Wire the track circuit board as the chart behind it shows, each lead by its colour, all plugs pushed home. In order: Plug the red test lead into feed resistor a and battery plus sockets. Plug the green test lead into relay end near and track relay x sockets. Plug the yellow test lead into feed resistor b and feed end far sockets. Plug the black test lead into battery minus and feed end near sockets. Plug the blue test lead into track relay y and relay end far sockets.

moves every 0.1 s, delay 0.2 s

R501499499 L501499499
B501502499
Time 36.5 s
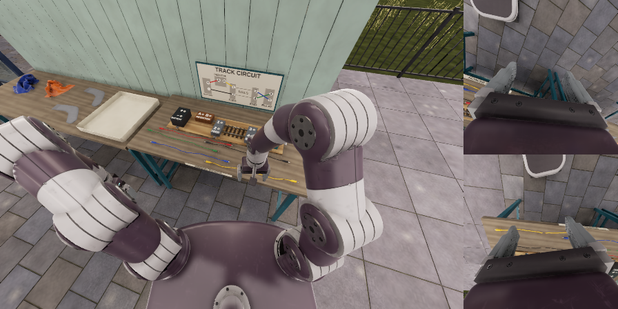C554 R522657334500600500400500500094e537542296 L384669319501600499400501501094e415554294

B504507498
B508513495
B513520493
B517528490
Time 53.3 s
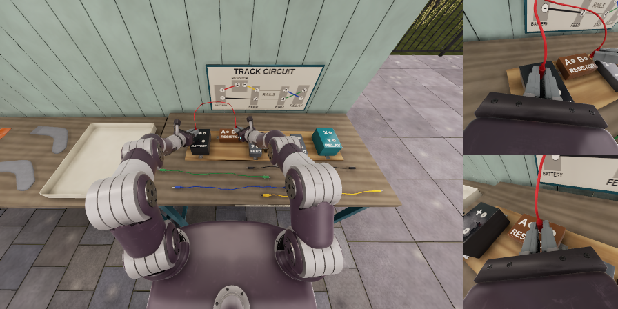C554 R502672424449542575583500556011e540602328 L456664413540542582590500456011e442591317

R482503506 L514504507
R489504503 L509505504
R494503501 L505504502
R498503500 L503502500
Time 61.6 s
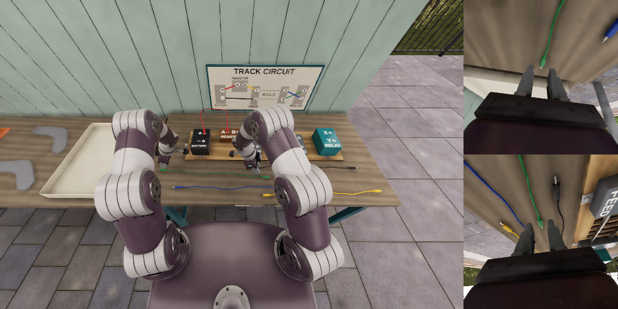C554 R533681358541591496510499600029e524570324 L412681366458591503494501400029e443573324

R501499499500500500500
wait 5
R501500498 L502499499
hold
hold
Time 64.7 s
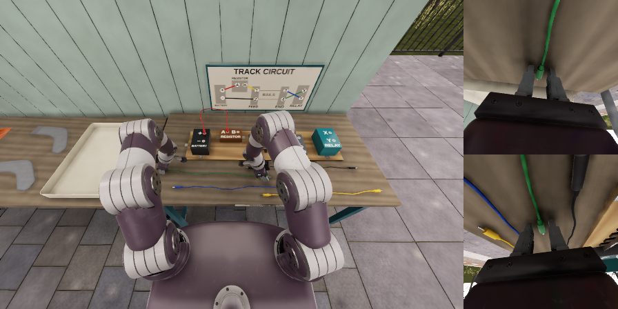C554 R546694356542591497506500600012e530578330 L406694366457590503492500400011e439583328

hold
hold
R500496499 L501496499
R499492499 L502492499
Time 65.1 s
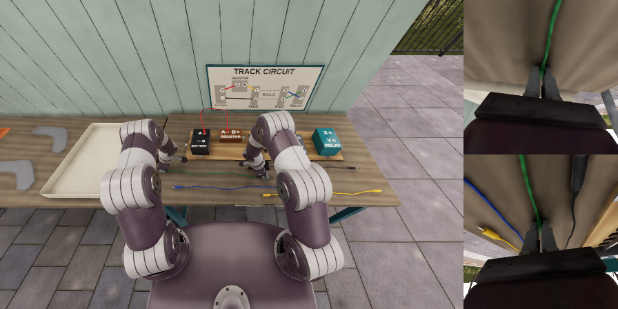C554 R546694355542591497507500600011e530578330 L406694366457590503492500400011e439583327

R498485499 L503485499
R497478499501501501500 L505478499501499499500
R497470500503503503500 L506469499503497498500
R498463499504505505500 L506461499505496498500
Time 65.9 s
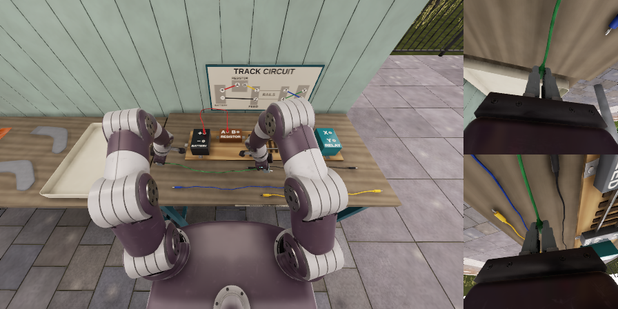C554 R544674356535594502514493599011e533563321 L409674366461592508499509400011e441569320

R500472501505506505500 L503471501505495497500
R501482500503504503500 L502481501504497498500
R501491500 L500491500502498499500
hold
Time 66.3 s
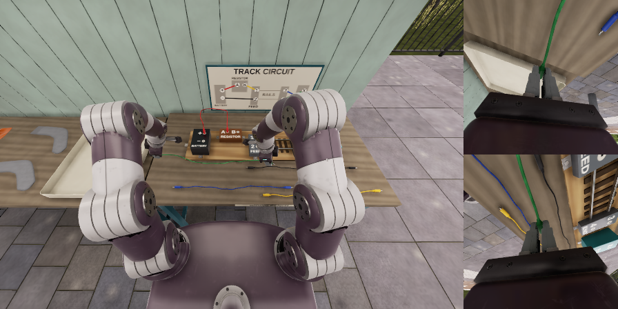C554 R544660357526596507525486596011e539550310 L411659367464592514510519402011e443557311

L500499499
R500500499
hold
B500498500
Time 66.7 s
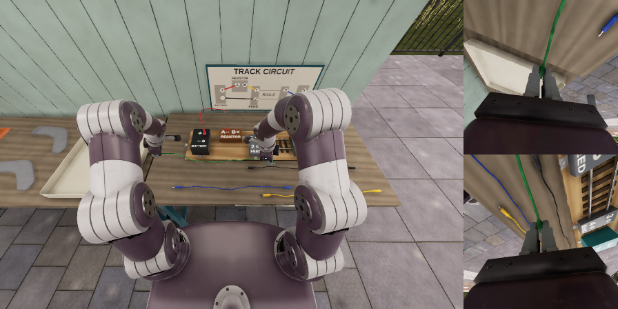C554 R544659357526596507526486596011e539550309 L411658367464592514511519402011e443556310

B499491500
B499479500
B498465499
B497452499
B496443499
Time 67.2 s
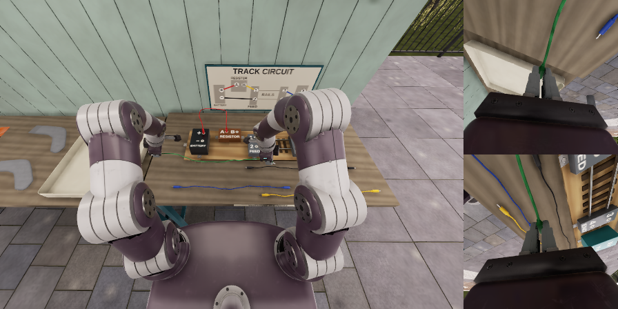C554 R545659357527596507526486596011e544550309 L412659367465592514511519402011e448556310

B496438499
B496436499
B496438499
B496442499
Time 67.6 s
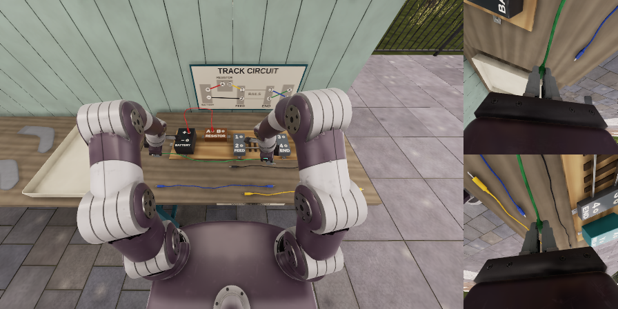C554 R544659357526596507526486596011e542550309 L411658367464592514510519402011e446556310

B497449499
B497459500
B498472500
B499486500
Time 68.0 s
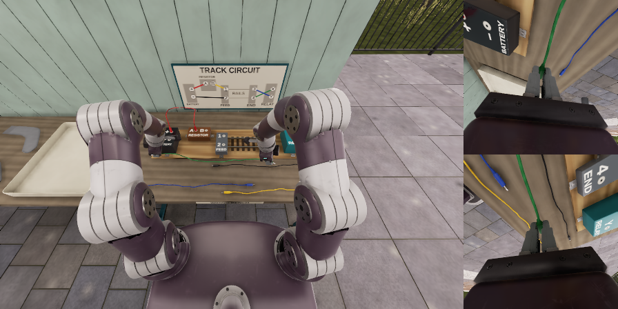C554 R544659357526596507526486596011e539550309 L410658367464592514510519402011e443556310

hold
hold
hold
hold
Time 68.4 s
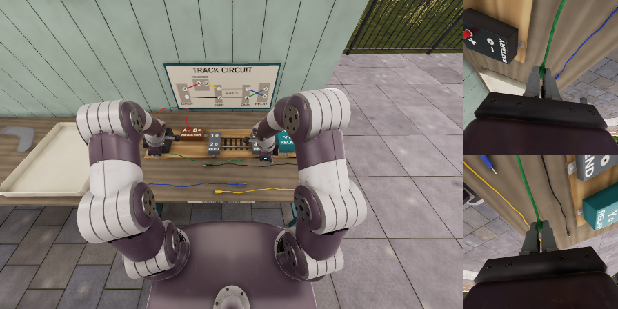C554 R543659357526596507526486596011e538550310 L410658367464592514511519402011e442556311

hold
hold
hold
hold
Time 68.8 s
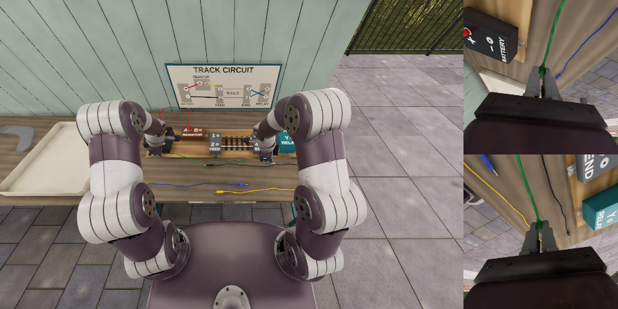C554 R544659357526596507526486596011e539550310 L411658367464592514510519402011e442556310

R501499500501502501500 L503499500501499498500
R504499501502504503500 L508499501502497496500
R506499503503506505500 L514499503503495494500
R508499505505509507500 L519499504504493491500
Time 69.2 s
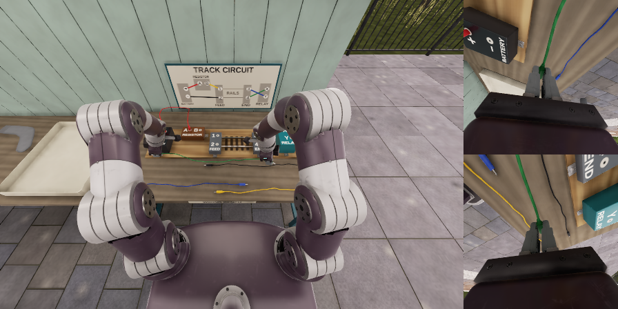C554 R544659357525596507528486595011e540549309 L412658367466593515512520403011e443556310

R510500507506512510500 L524499506506492488500
R511500507507514511500 L527499507507490486500
R512499508507514511500 L529499507507490485500
R512498508507514511500 L529499508507490484500
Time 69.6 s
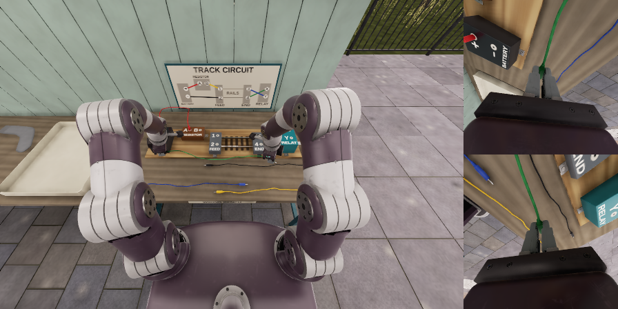C554 R548659360515598510543484589011e545549309 L420658370477596518525524406011e444555310

R512498509507514511500 L529499508507489485500
R512498509507515511500 L529499508507489485500
R512499509507515511500 L529499508507490485500
R511498509507514511500 L528498508508490484500
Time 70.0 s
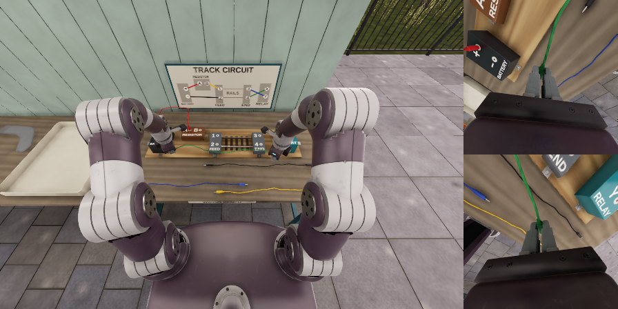C554 R552659363504598517561484578011e550548309 L430658373492597524542525413011e444554310

R511498509508514511500 L529498509507490484500
R512498510508514512500 L532498509507491484500
R514498511508514512500 L537497510507494484500
R517497513508513512500 L542497511506496483500
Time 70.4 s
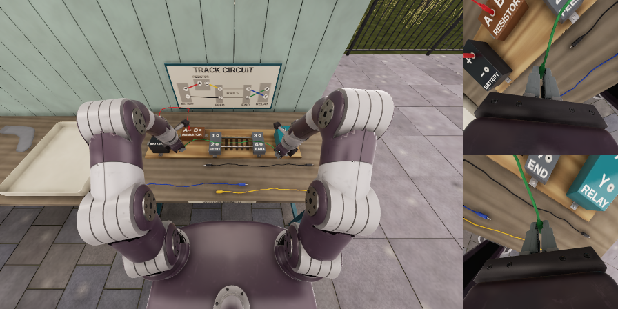C554 R557659368491595529580489560011e557549308 L444658377511593534562521424011e446555309

R520497515510512512500 L548497513506499482500
R523497518511510513500 L552497514506501481500
R525497520512509513500 L554496514506502480500
R527497522512509513500 L554496514506503480500
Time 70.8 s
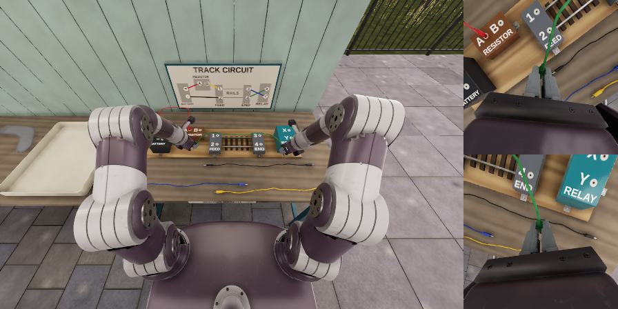C554 R565658375481588543590498543011e564554307 L462658382530585542569511429011e449560309

R529497523513509512500 L554499514507503482500
R529497522514508511500 L554503514507503484500
R530498522515508508500 L553508513508502486500
R531500523516508505500 L551513513510502487500
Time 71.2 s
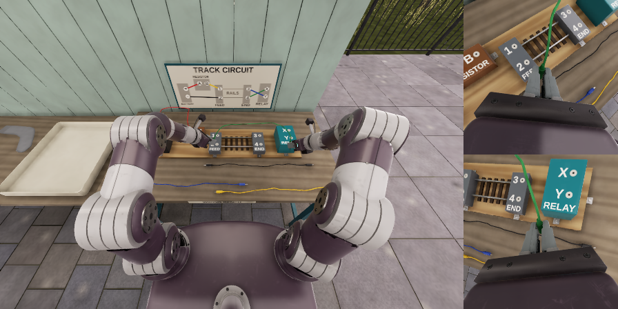C554 R577657384473575560594509532011e573562308 L484657388552571547568499427011e454569312

R532502523517508501500 L550518513511502489500
R532503523518508498500 L549520512511502491500
R529504521516507497500 L544519511510502492500
R525503517514506497500 L537516509509502493500
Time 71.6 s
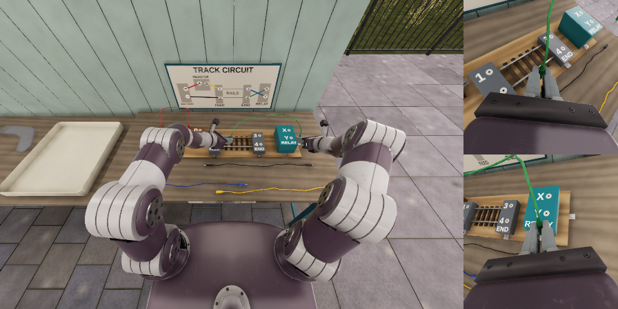C554 R588658393475560576596509525011e579571309 L503663394563557553566496425011e460580315

R517502512510504498500 L526512506506501495500
R510501507507503499500 L516507503504500497500
R504499503504501499500 L507503500
R500498500 L502500499
